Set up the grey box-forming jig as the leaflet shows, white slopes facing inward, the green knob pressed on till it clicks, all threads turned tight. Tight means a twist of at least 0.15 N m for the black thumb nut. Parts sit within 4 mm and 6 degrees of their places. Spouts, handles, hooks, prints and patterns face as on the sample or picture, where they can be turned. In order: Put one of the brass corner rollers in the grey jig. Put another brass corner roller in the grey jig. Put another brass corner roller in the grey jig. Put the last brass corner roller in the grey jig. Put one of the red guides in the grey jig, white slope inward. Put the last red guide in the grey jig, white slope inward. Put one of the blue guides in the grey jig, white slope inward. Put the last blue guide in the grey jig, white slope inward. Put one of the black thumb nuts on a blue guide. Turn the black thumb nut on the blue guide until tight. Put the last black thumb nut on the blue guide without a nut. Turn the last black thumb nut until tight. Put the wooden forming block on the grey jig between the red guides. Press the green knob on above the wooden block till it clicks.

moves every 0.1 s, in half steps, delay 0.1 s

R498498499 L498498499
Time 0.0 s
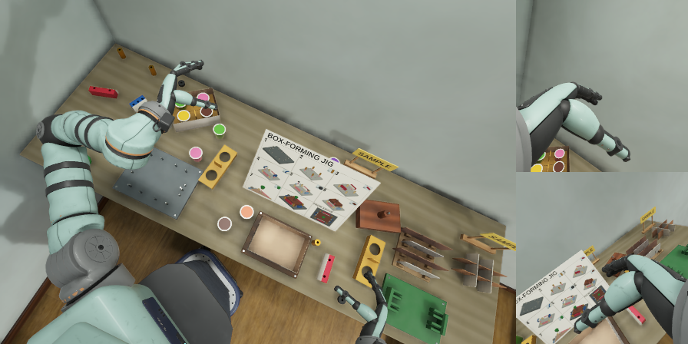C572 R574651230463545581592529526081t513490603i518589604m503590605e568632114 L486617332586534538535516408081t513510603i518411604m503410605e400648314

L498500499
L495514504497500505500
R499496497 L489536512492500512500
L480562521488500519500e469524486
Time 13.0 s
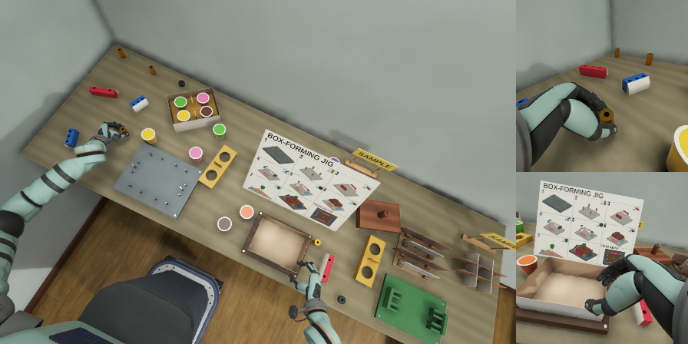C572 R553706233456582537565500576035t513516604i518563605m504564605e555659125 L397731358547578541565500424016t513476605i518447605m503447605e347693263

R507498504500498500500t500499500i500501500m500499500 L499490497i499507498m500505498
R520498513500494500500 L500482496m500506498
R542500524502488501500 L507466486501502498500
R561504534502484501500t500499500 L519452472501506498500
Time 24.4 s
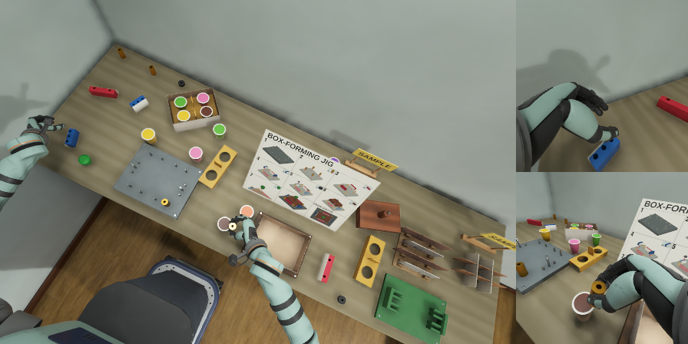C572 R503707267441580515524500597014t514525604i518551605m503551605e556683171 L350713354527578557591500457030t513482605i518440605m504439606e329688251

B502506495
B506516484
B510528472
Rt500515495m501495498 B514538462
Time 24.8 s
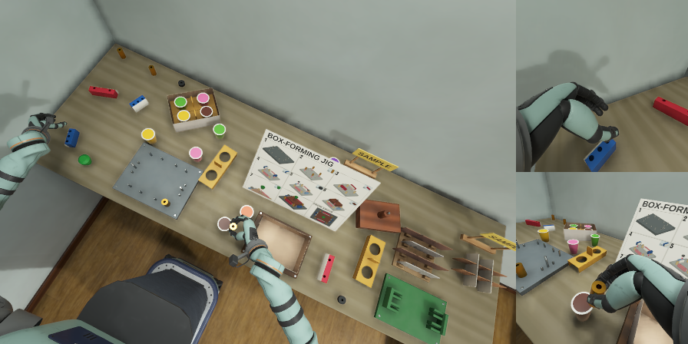C572 R504707267441579517527500596014t514525604i518551605m503551605e551683170 L354711359528578556589501455030t513482605i518440605m504439606e328688260

B518547453
B521553446
B522557443
R501498498 B522558442
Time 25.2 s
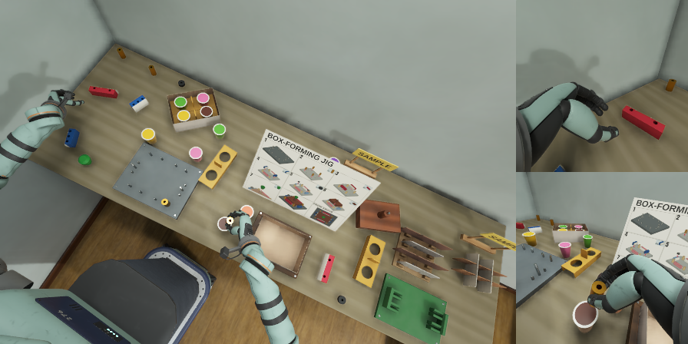C572 R501707273445580525541500591014t513524604i518550605m503552605e532683169 L366713386537578551581500442030t513482605i518440605m504439606e327688293

B522556443
B521552447
B518546454
B514537463
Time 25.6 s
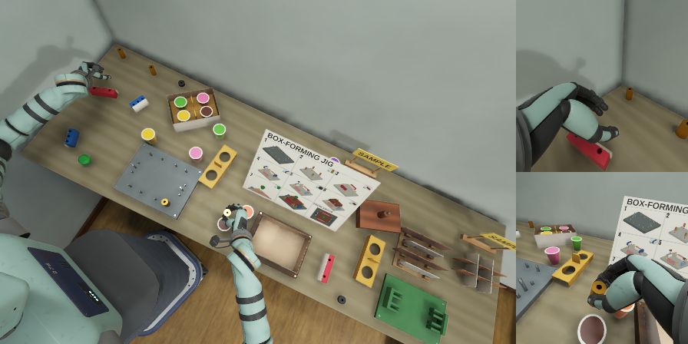C572 R499707279450580534556500583014t513524604i518550605m504552605e513683171 L385713414545578544570500429030t513482605i518440605m504439606e331688327

B510527473
B505515485
hold
hold
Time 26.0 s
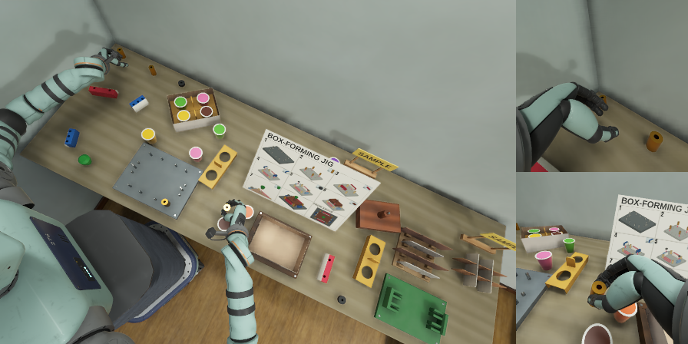C572 R498707282452580537562500579014t513524604i518550605m504552605e507683172 L394713424548578541565500424030t513482605i518440605m504439606e333688337

hold
hold
hold
hold
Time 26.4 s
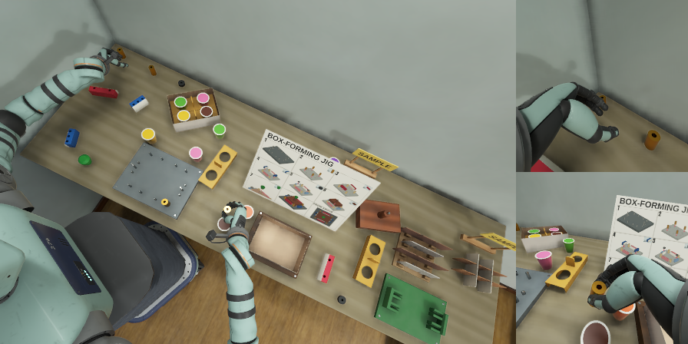C572 R499707281452580537561500579014t513524604i518550605m504552605e507683172 L394712423548578541565500424030t513482605i518440605m504439606e333688337

hold
hold
hold
hold
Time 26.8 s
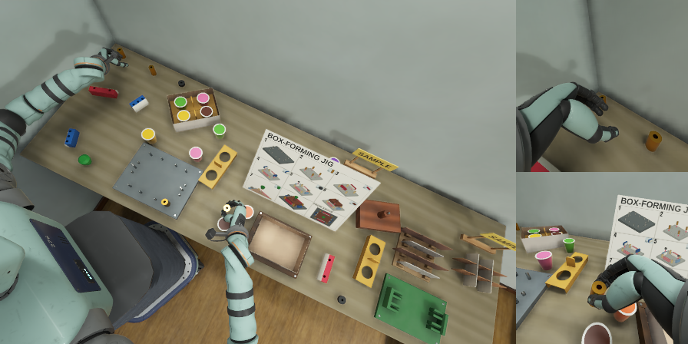C572 R499707281452580537561500579014t513524604i518550605m504552605e507683172 L394713423548578541565500424030t513482605i518440605m504439606e333688337

L493500505500498500500t500502500i500498501m500498500
L486506513500494500500
L475512526500490500500i500498500
L466516539500486500500
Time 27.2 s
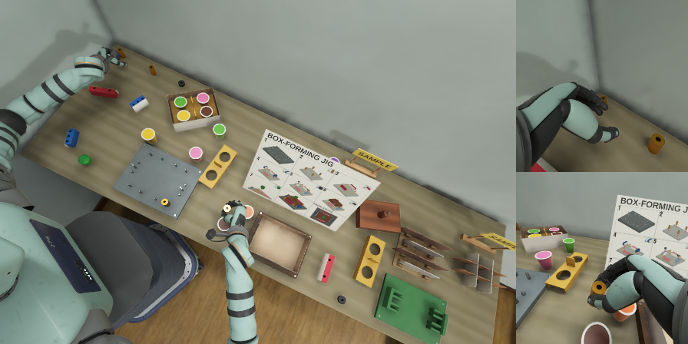C572 R499707281452580537561500579014t513524604i518550605m504552605e507683172 L392714425546578542568500426034t512484605i518438606m504438606e334688338

L456520549500480500500
L451524556502478501500
L455524553502480501500e530492520
Rt502515496 L462518543500482500500
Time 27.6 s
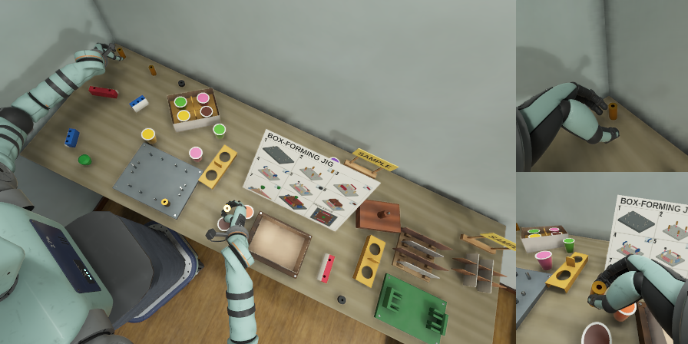C572 R499707281452580537561500579014t513524604i518550605m504552605e507683172 L382720437540578548577500437034t512484605i518437605m504437606e340687341

L471512530502486501500
L483506516502492501500
L493500505
hold
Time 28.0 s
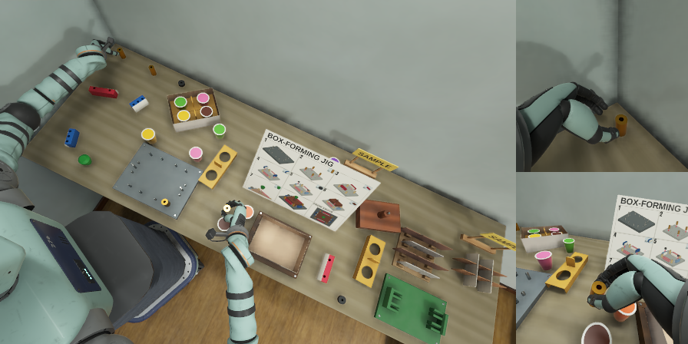C572 R499707281452580537561500579014t513524604i518550605m504552605e507683172 L377723444536578552582500443034t512484605i518437605m504437606e343686343

L499496497
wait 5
L500496496
hold
hold
hold
L504504505
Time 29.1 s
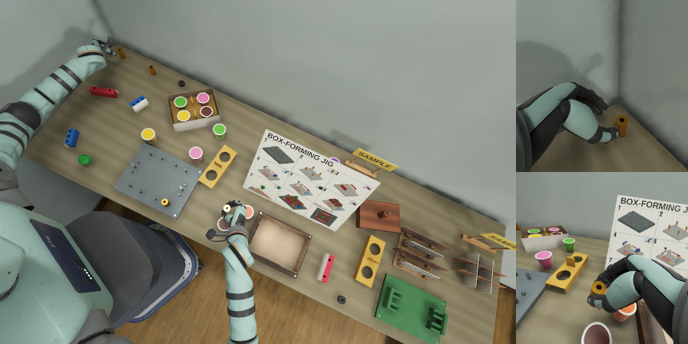C572 R499707281452580537561500579014t513524604i518550605m504552605e507683172 L377723444535578552582500443034t512484605i518437605m504437606e343686343

L510516512
L513526518500498500500
L514528521
L512524515
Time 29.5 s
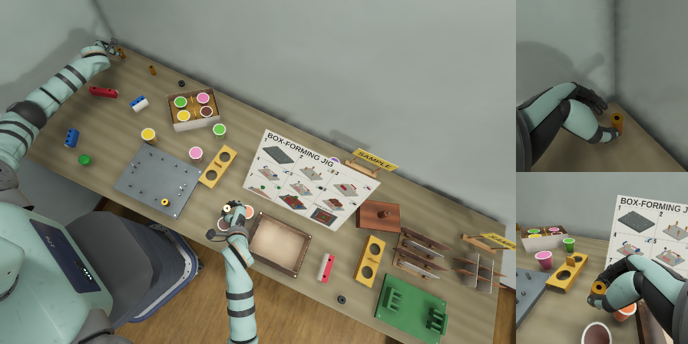C572 R499707281452580537561500579014t513524604i518550605m504552605e507683172 L379728447535578552583500444034t512484605i518437605m504437606e351686345

L509514509
L503504504
hold
hold
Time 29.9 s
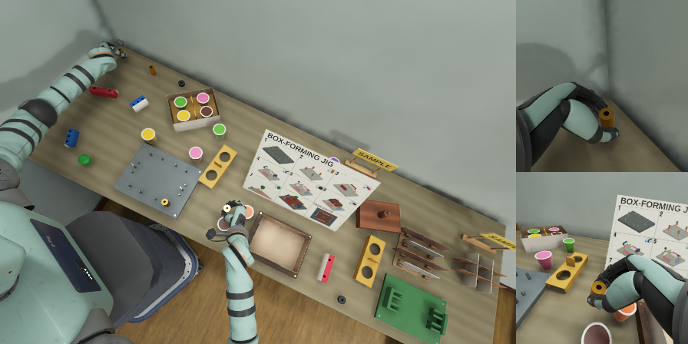C572 R499707281452580537561500579014t513524604i518550605m504552605e507683172 L381731449535578552583500444034t512484605i518437605m504437606e354686346

Lt500496500i500503500m500504500
Lt500494500i500505500m500506500
Lt500494500i500505500
Lt500494500i500505500m500506500
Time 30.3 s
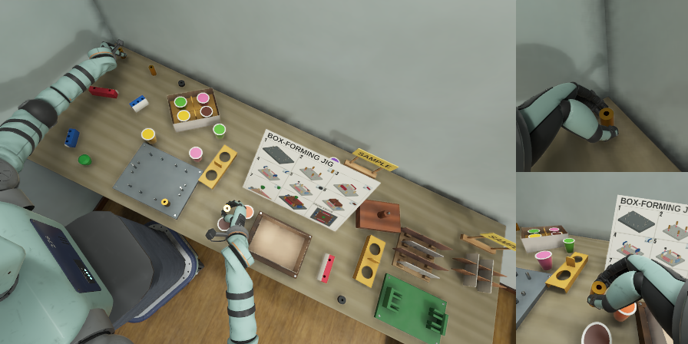C572 R499707281452580537561500579014t513524604i518550605m504552605e507683172 L381731449535578552583500444025t513479605i518441605m504442606e354686346

Lt500495500i500505500m500506500
Lt500495500i500505500m500506500
Lt500500499i500505500m500501499
Lt500500499
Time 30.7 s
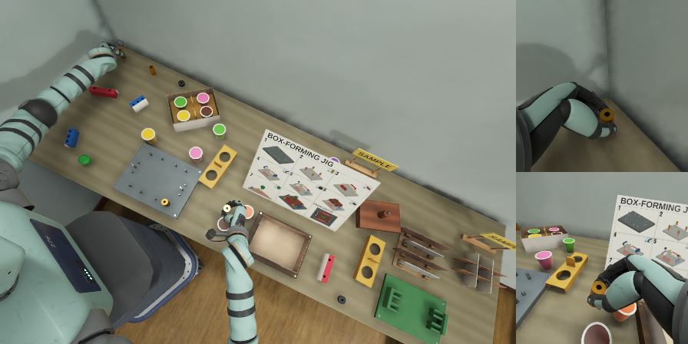C572 R499707281452580537561500579014t513524604i518550605m504552605e507683172 L381731449535578552583500444018t513477605i518446606m504446606e354686346

Lt501491498i500503499m500504499
Lt501484496i499506497m500506498
Lt502480494i499509496m500507498
L499492497
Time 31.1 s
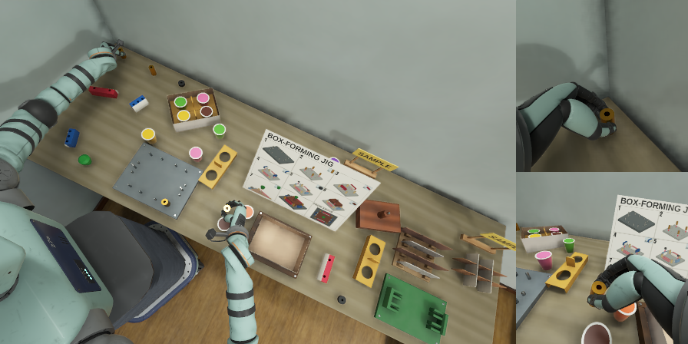C572 R499707281452580537561500579014t513524604i518550605m504552605e507683172 L381731449535578552583500444015t513475604i518447605m504447605e354686346

L501486494t501483495i500510497
L505476482501504498500
L511468465501506498500
L520464443500508500500
